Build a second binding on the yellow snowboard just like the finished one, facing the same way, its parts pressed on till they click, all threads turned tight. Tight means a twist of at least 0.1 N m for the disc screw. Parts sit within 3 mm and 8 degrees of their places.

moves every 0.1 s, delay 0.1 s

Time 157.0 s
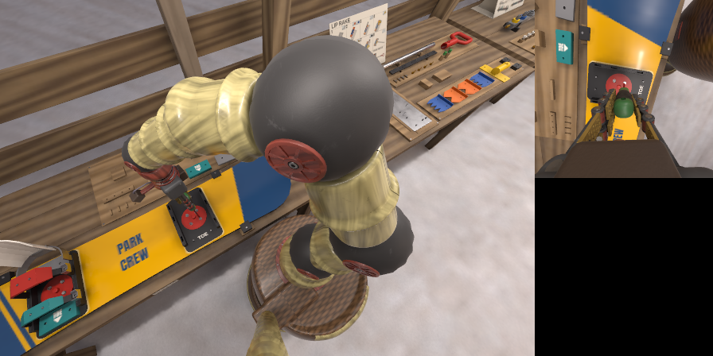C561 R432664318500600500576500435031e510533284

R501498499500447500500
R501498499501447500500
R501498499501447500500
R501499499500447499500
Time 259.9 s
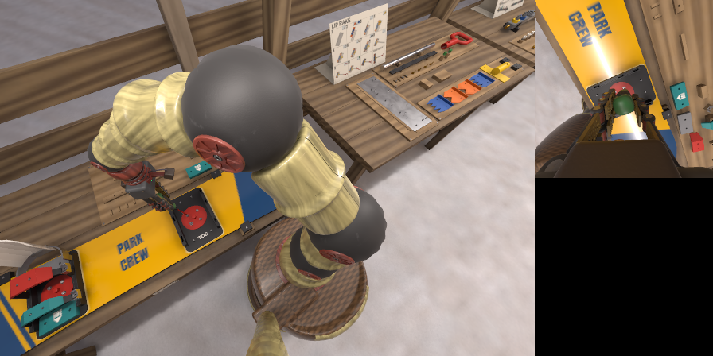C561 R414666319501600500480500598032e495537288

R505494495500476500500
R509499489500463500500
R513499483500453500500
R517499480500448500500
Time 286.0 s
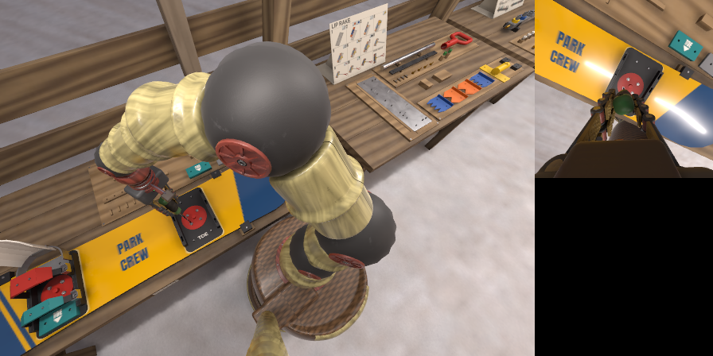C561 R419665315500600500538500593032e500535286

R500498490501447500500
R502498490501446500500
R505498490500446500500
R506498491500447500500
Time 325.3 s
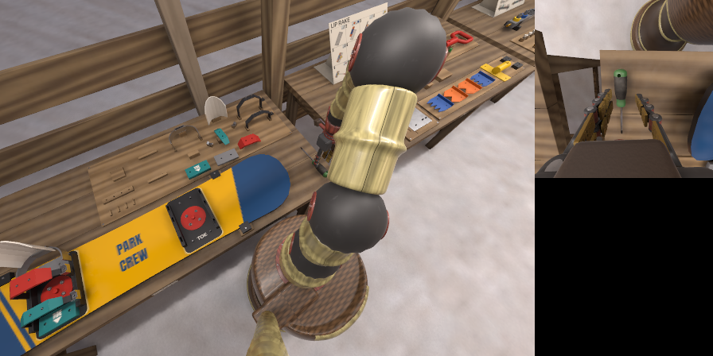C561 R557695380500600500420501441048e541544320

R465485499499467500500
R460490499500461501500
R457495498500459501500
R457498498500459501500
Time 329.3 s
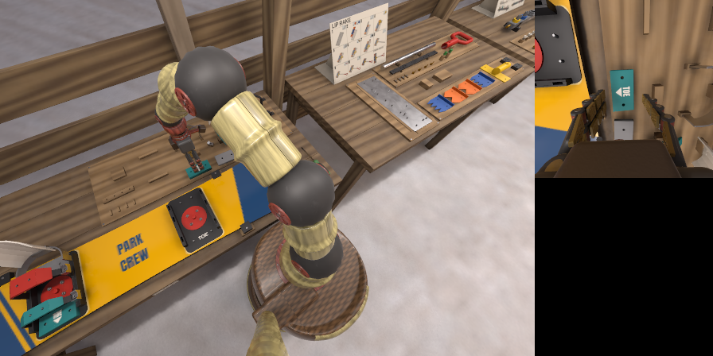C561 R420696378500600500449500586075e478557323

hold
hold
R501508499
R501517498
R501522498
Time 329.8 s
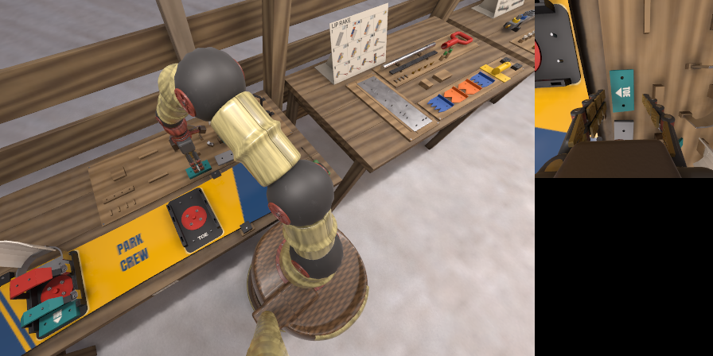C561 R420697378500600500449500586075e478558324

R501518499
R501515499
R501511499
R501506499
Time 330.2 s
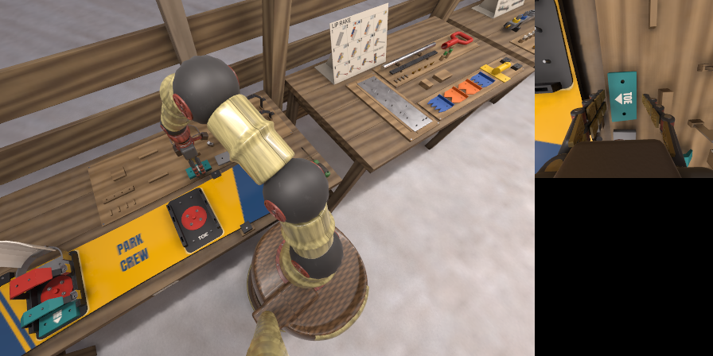C561 R420707377500600500449500586075e475563326

hold
hold
R502498499500500500460
R502498500500500500460
R501498500500500500460
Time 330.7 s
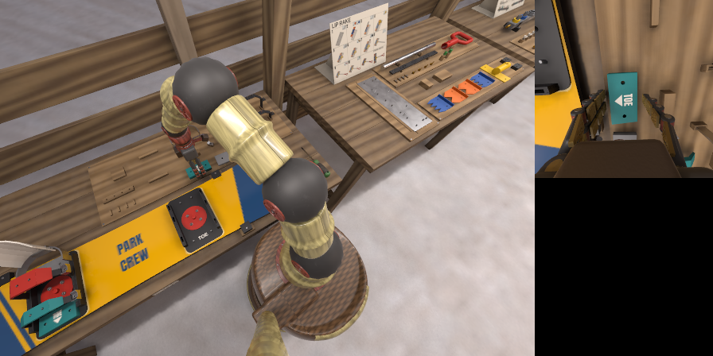C561 R420709377500600500449500586075e474564327

R501498500
R501498499500500500460
R502498500500500500460
R502498500500500500460
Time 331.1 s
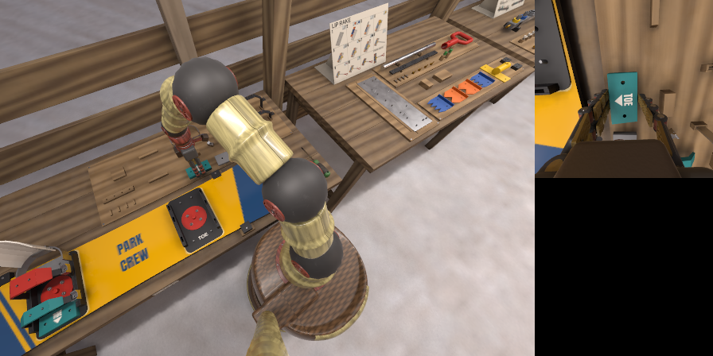C561 R420708377500600500449500586060e474564327

R501498500500500501490
R501498500500500501490
R501499499500500500490
R501497499
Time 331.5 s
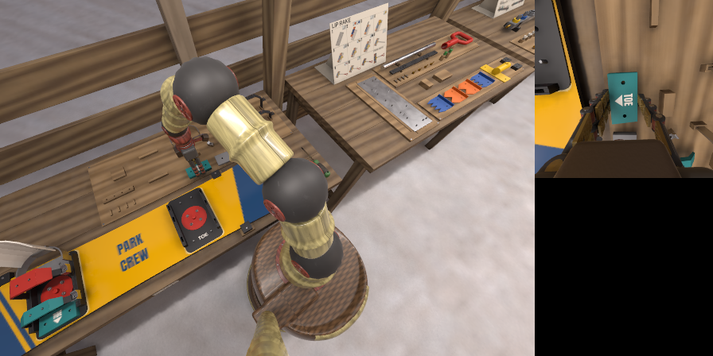C561 R420708377500600500449500586055e475563327

R501489500
R501481500
R502484500
R502493499
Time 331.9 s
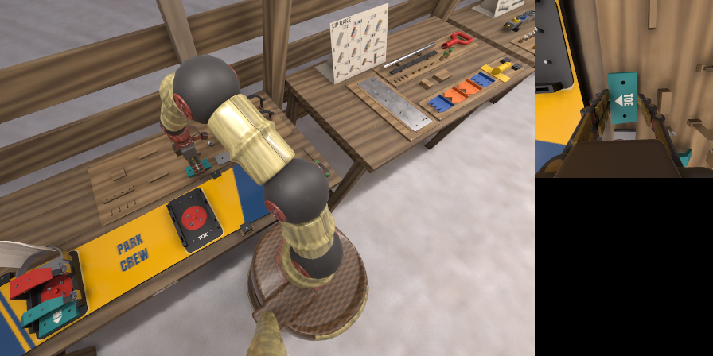C561 R420705377500600500449500586055e476561325

hold
hold
R501486500
R502473497
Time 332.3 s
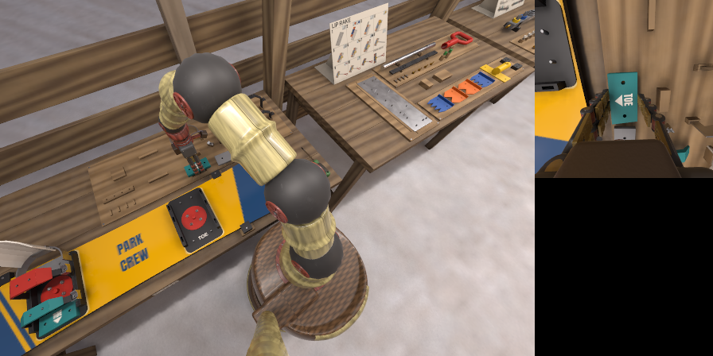C561 R420703377500600500449500586055e476561325

R505467484
R509472468
R511483455
R512494449
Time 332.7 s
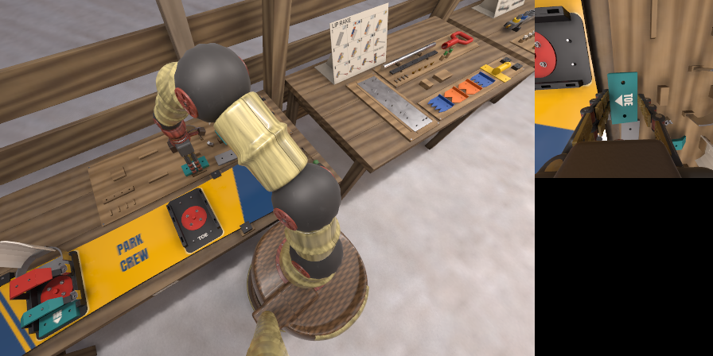C561 R422692370500600501449499586055e481553317

R513500447
R513500447499499500500
R513499447
R514500446
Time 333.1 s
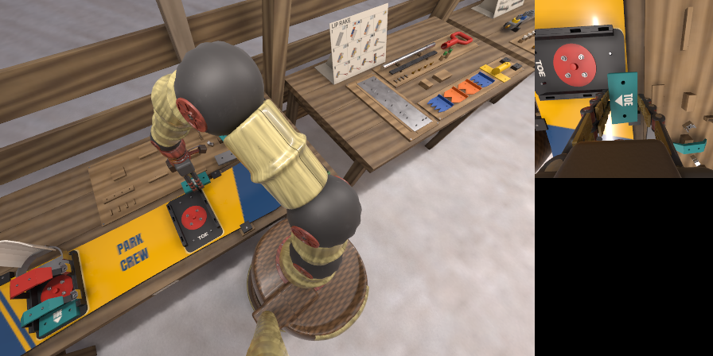C561 R426691351500600501449499586055e486546305

R513500446
R513500446
R513499446499499500500
R513499446
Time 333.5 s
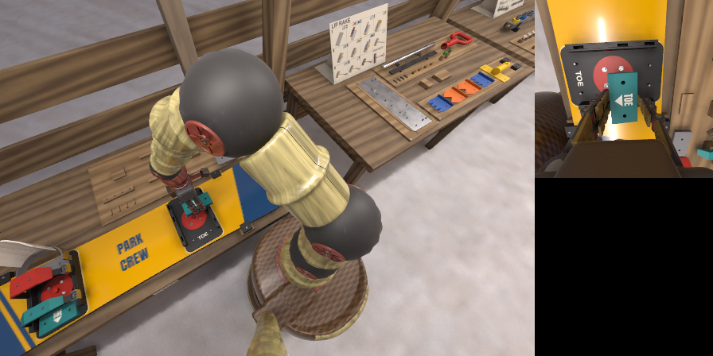C561 R432692325500600501448499585055e492541294

R513501449
R511504455
R507512471
R503518486
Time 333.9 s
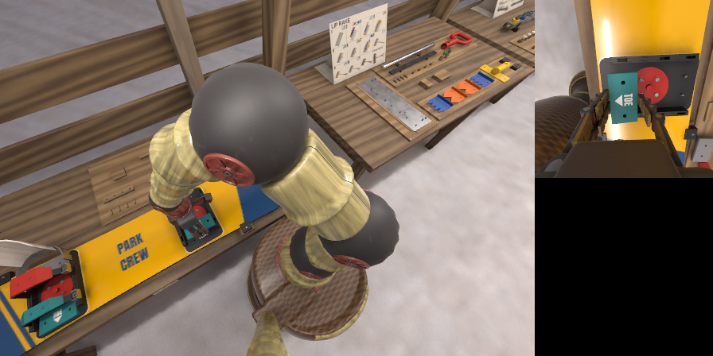C561 R436693306500600502447498585055e496539285

R502514496
hold
hold
hold
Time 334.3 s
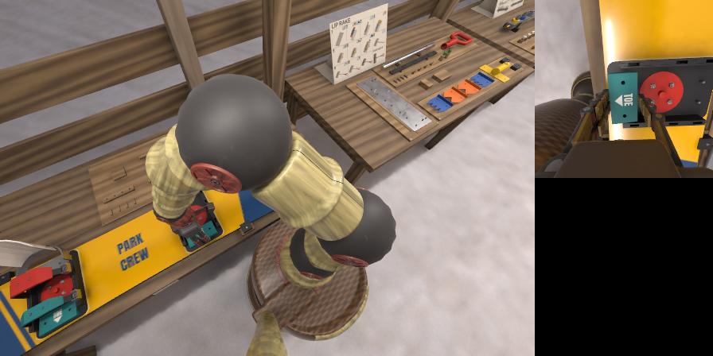C561 R438699301500600500447500585055e493541285

hold
hold
R500502500
R500506500
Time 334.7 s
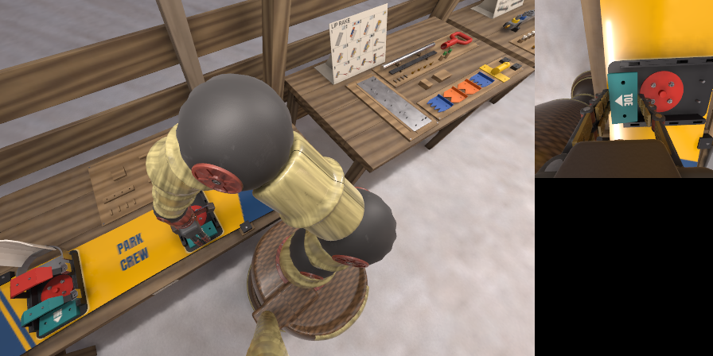C561 R437698301500600500447500585055e493541285

R500507500
R501506500
R502505500
R501505500
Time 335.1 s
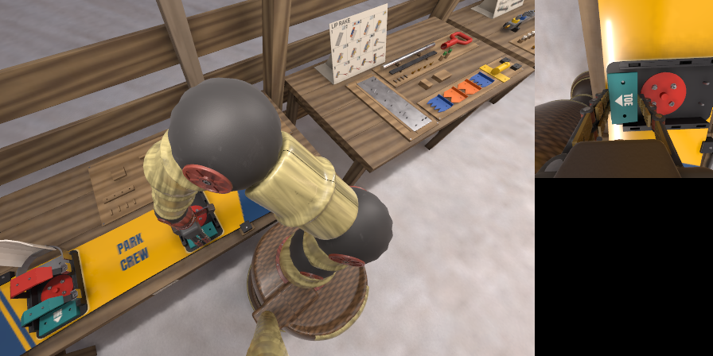C561 R437701301500600500447500585055e490543286

R501502500
hold
R501500500501500500500
hold
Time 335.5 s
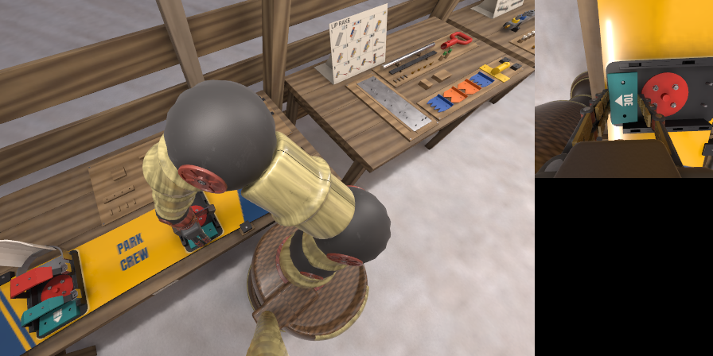C561 R437703301500600500447500585055e489543286

hold
R501506500500500500500
R501511500
R501516500
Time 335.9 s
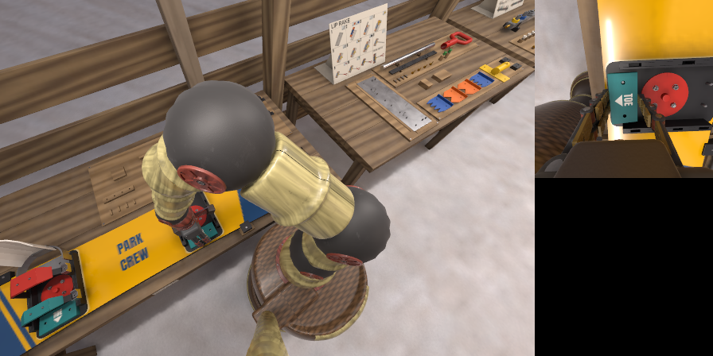C561 R437703301500600500447500585055e488544287

R501520500
R501520500
hold
hold
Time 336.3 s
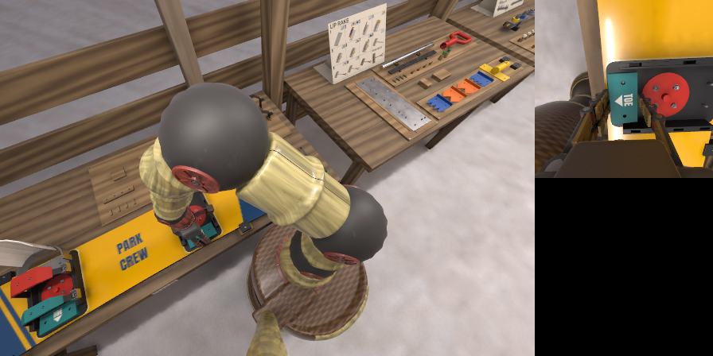C561 R435704301500600501447500585055e485545287

hold
R501510500
R501503500
R501499500
R501496500
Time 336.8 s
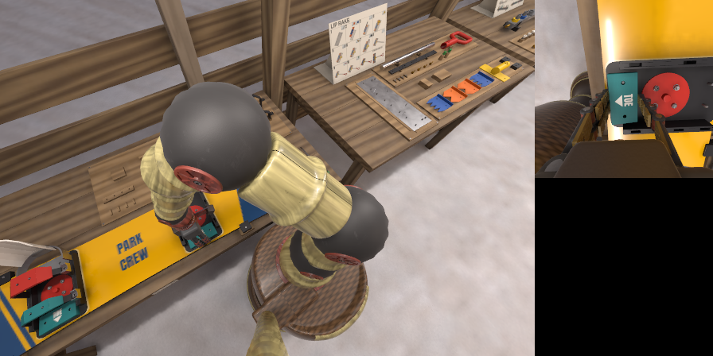C561 R436703301500600501447500585055e487544287

R501495500
hold
hold
R501497500
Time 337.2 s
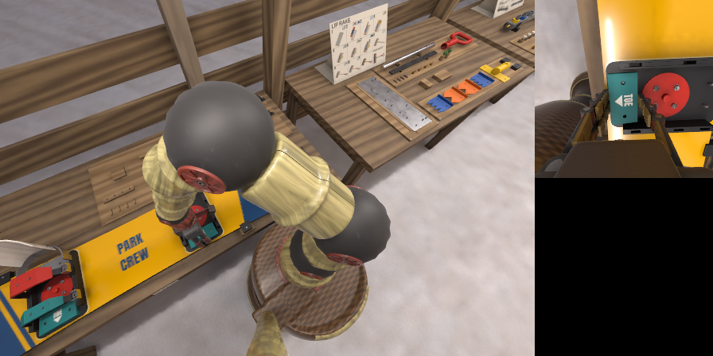C561 R438703300500600501447500585055e489544286

R501498500500500500511
R501499500
hold
hold
hold
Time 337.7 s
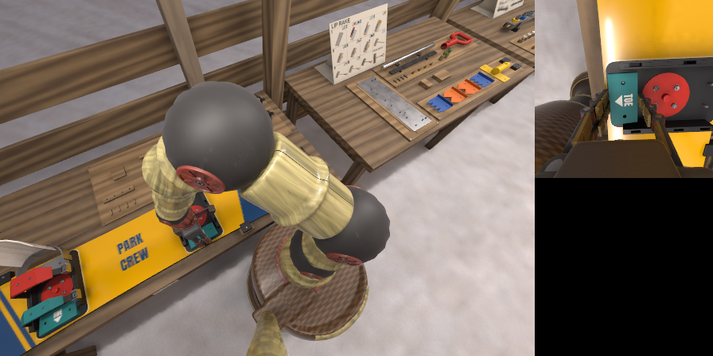C561 R437703301500600500447500585056e488544286

hold
hold
hold
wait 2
R502487501
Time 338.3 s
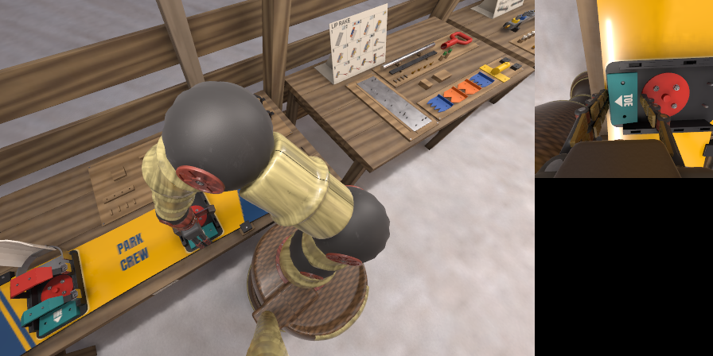C561 R437703301501600501447500585066e488544286

R502477505500500500508
R505478520
R507488537500501500500
R507495548
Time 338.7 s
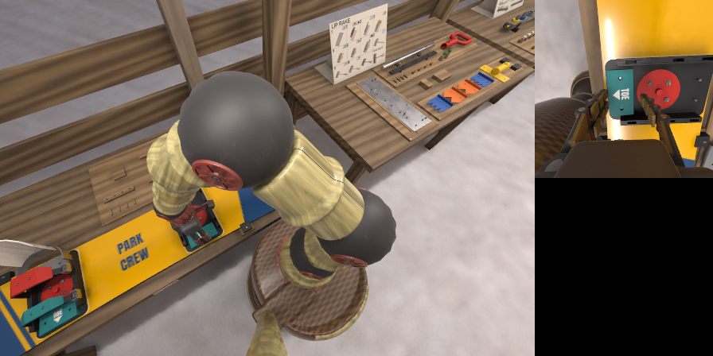C561 R438697304500600500447500585066e493541287

R508498551
R509499551501501500500
R509499552501502500500
R510499552
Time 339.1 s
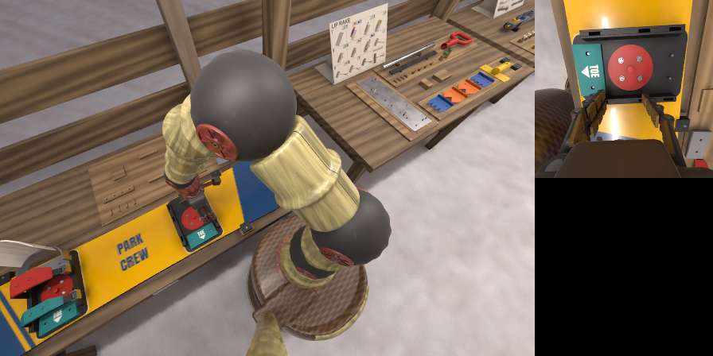C561 R440696322500600499448501585074e494541295

R509499552502501500500
R509499552502502500500
R509499552
R509499552
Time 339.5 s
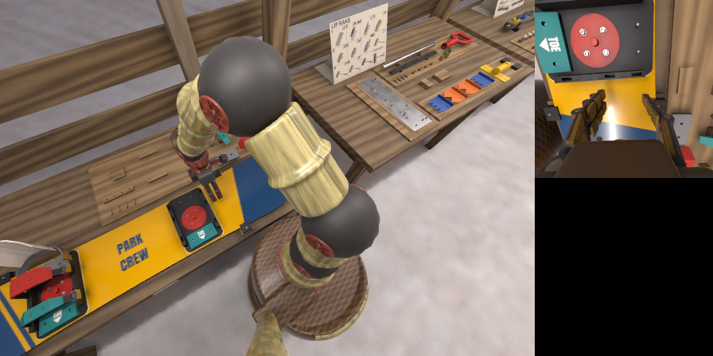C561 R444696347500600500450500587074e494544305

R509499552501501499500
R509499552501502500500
R509499552
R509499551501501500500
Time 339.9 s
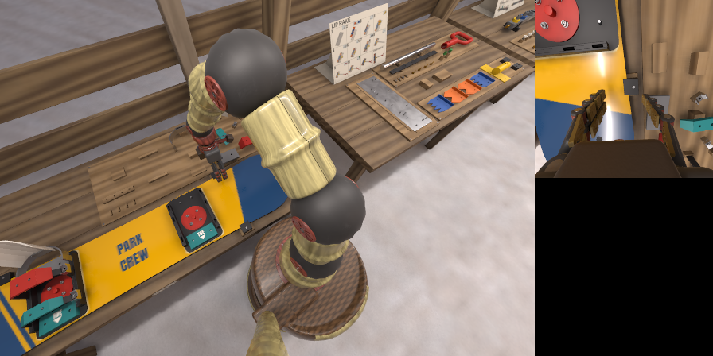C561 R447696369500600499452501588074e493548317

R509499550
R508499544501501500500
R506499536
R504498520501501500500
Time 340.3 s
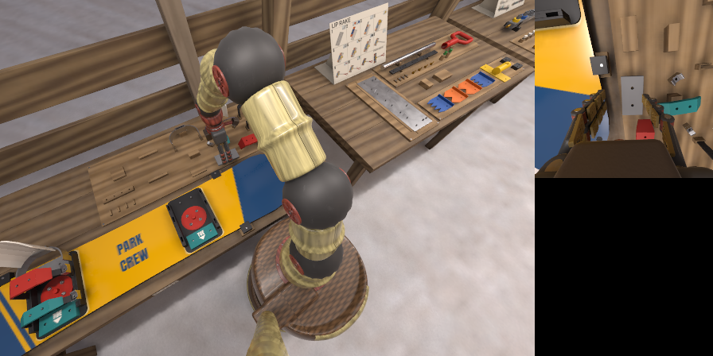C561 R450696390500600499453501588074e493553328

R502498506
hold
hold
hold
